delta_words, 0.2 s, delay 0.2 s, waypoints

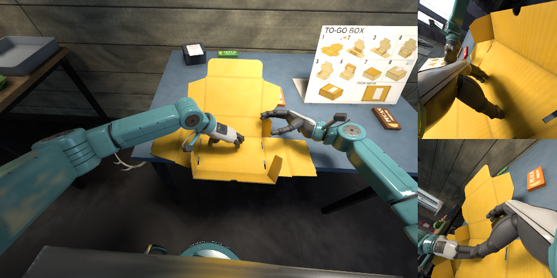R 206 424 375, -99 12 -10, -8 23 97, 84, tips 15 -3 124, 21 96 126, 4 96 125. L 57 507 345, 4 96 26, -100 2 7, 85, tips 15 4 125, 21 -96 126, 4 -96 126. Base. Head 4 54. Camera 1324, 0 81 59, 100 0 0

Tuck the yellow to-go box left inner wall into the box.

R left 10 near 40 ccw 1 close 1t500500500i500500500m500499500 L left 2 down 11 near 1 tipaway 0 close 15t504494501i500501500m500500500 B501500500 E501500
